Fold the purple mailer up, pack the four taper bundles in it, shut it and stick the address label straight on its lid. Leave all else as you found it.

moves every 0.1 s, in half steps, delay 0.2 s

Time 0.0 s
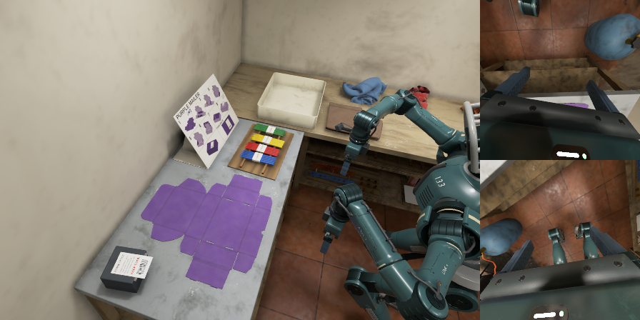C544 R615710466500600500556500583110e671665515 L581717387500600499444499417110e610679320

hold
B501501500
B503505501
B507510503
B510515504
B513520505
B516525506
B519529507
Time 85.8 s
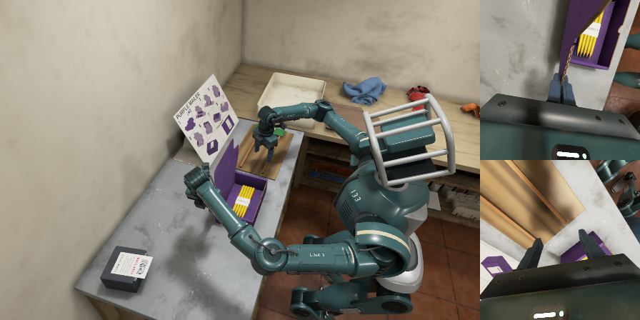C544 R533730502500600499560500420070e599691535 L479716421511594532595500467002e524685352

R529506627500542500500e553500519
R528510629500544500500
R526512628500546500500
R526512628500548500500
R526516624502552501500
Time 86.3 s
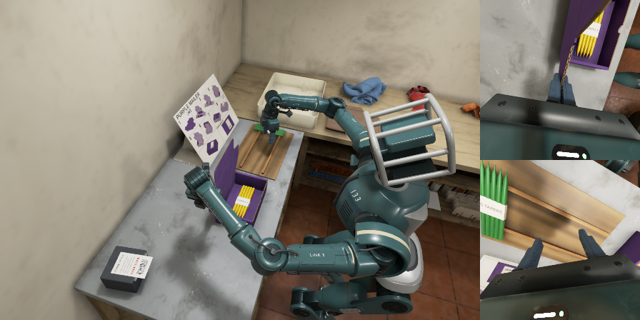C544 R541732536500600499524499403070e615691542 L479716421511594532595500467002e524685352

R524520615503556499500
R522532595501554498500
R518540575500550500500
R509528543502532501500
R501510515
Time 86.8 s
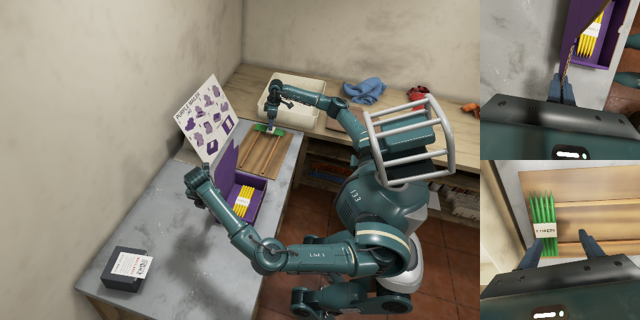C544 R548737567500600499477499403070e618693543 L479716421511594532595500467002e524685352

hold
hold
R501522504500500500500
R501544509500502500500
R502552507
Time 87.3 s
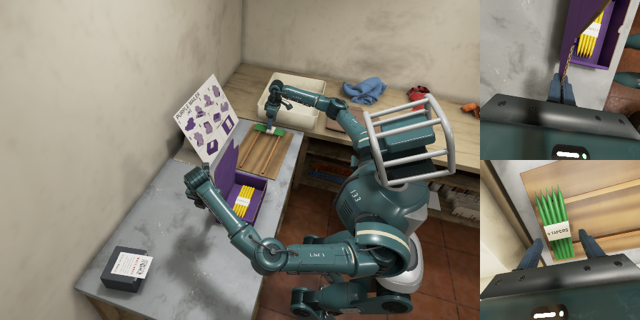C544 R549740572500600500463500407070e618694543 L479716421511594532595500467002e524685352

R501542503
R500528500
R500516500
hold
R500502500
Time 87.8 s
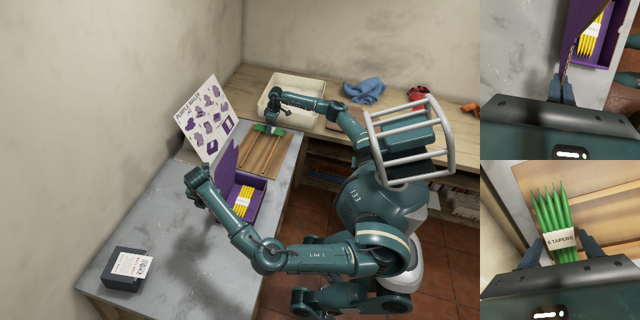C544 R549751573500600500463500407070e618697543 L479716421511594532595500467002e524685352

R500500500500500500460
R500500500500500500460
R500500500500500500460
R500500500500500500460
R500500500500500500490
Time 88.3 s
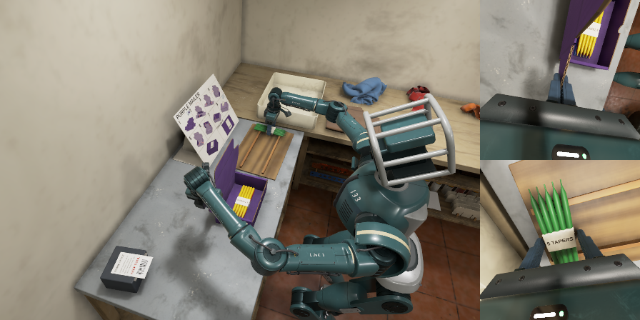C544 R549751573500600500463500407060e618698543 L479716421511594532595500467002e524685352

R500500500500500500490
R500500500500500500490
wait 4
R500470500
R498440493500496500500
R488428452500480500500
R479436409500462500500e506476500
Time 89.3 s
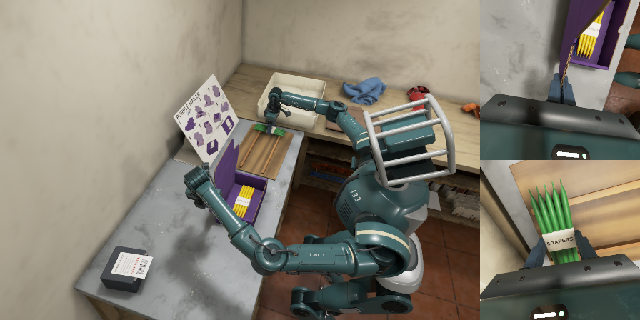C544 R549749573500600500463500407054e618697543 L478716421511594532595500467002e524685352

R473454380500450500500
R471468367500442500500
R468480364500442500500
R465484359500440500500
R467488361499444497500
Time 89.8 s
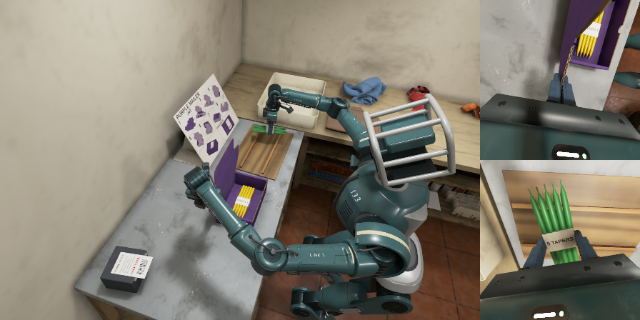C544 R544735551500600501496501400054e618692543 L479716421511594532595500467002e524685352

R468488357498444499500
R470486358498442499500e440490477
R471488361500442500500e434488470
R468490364500444500500e426490462
R464494363500444500500e419492451
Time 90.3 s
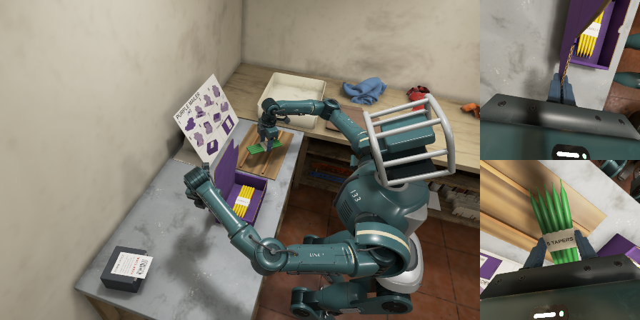C544 R536731514500600500547500411054e606691539 L478716421511594532595500467002e524685352

R455494366500444500500
R444496367498444499500
R436500370498446499500
R433502374499450502500
R439508390499468502500
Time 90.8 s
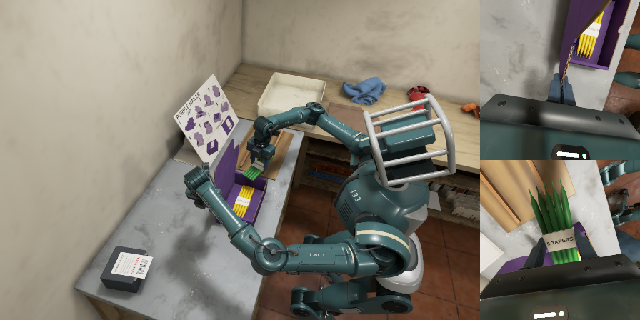C544 R526730479500600500584500446054e584689524 L479716421511594532595500467002e524685352

R446518405499486502500
R462544433
R476564457
R488568484
R496556494
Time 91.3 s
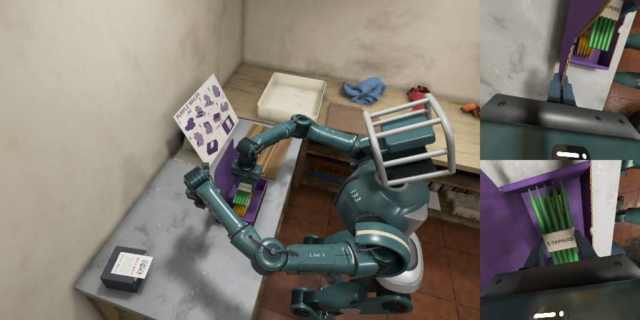C544 R512734451500600500595500469054e567689501 L479716421511594532595500467002e524685352

R497534501
R499518502500500500516
R499506502
hold
hold
